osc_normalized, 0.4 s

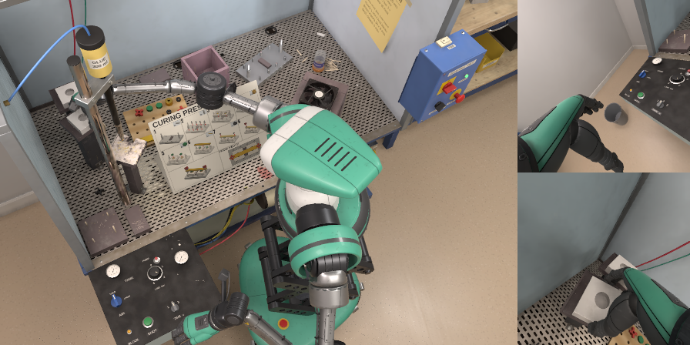R 713 -457 267, 16 12 -98, 60 -80 0, 73, tips 15 4 125, 23 92 126, 6 92 125, -10 40 61, -21 39 55. L 410 314 254, 0 0 -100, -100 0 0, 96, tips 15 12 123, 21 -106 124, 4 -106 125, -13 -107 122, -28 -104 102. Base. Camera 366 724 1758, -12 -50 -86, -99 17 4

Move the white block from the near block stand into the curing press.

[-0.142, -0.071, 0.096, 0.000, 0.000, 0.000, -0.22, 0.000, 0.000, 0.000, 0.000, 0.000, 0.000, 0.000, 0.000, 0.000, 0.001, 0.005, -0.020, -0.006, 0.006, -0.016, 0.000, 0.000, 0.000, 0.000, 0.000, 0.000, -1.00, 0.000, 0.000, 0.000, 0.000, 0.000, 0.000, 0.000, 0.000, 0.000, 0.000, 0.000, 0.000, 0.000, 0.000, 0.000, 0.000, 0.000, 0.000]
